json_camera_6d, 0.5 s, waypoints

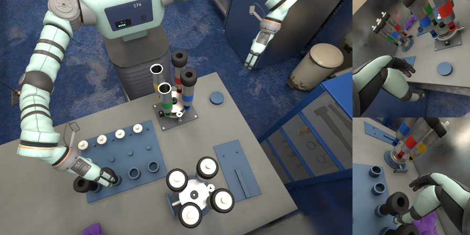R -231 174 599, 3 42 91, 82 51 -26, 70, tips 12 -2 104, 20 81 105, 5 80 105. L 276 -211 726, 2 42 91, 42 -82 38, 43, tips 13 -11 104, 20 -67 105, 5 -67 105. Base. Camera 1578, -2 -42 -91
{"right": {"position": [-0.231, 0.174, 0.599], "rotation": [0.567, -0.756, 0.328, 0.823, 0.506, -0.258], "gripper": 0.070, "thumb": [0.012, -0.002, 0.104], "index": [0.020, 0.081, 0.105], "middle": [0.005, 0.080, 0.105]}, "left": {"position": [0.276, -0.211, 0.726], "rotation": [-0.907, -0.374, 0.194, 0.421, -0.825, 0.377], "gripper": 0.043, "thumb": [0.013, -0.011, 0.104], "index": [0.020, -0.067, 0.105], "middle": [0.005, -0.067, 0.105]}, "base": [0.000, 0.000, 0.000]}

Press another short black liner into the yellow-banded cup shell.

{"right": {"position": [-0.231, 0.178, 0.606], "rotation": [0.572, -0.749, 0.335, 0.820, 0.511, -0.259], "gripper": 0.068, "thumb": [0.013, 0.000, 0.104], "index": [0.020, 0.079, 0.105], "middle": [0.005, 0.079, 0.105]}, "left": {"position": [0.276, -0.211, 0.726], "rotation": [-0.907, -0.374, 0.194, 0.421, -0.825, 0.377], "gripper": 0.044, "thumb": [0.013, -0.011, 0.104], "index": [0.020, -0.067, 0.105], "middle": [0.005, -0.067, 0.105]}, "base": [0.000, 0.000, 0.000]}
